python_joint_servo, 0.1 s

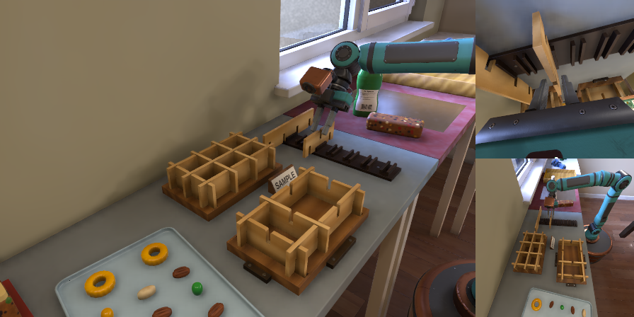R joints -22 -1 98 36 78 -85, 581 349 1031, -11 57 -81, -98 -19 0, 27. Camera -42 1106 1488, 70 -51 -50, -60 -80 -4
arm.servo_j([-0.385, -0.016, 1.707, 0.627, 1.359, -1.485])
arm.gripper.move(0.027)

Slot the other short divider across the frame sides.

arm.servo_j([-0.387, -0.015, 1.735, 0.630, 1.335, -1.500])
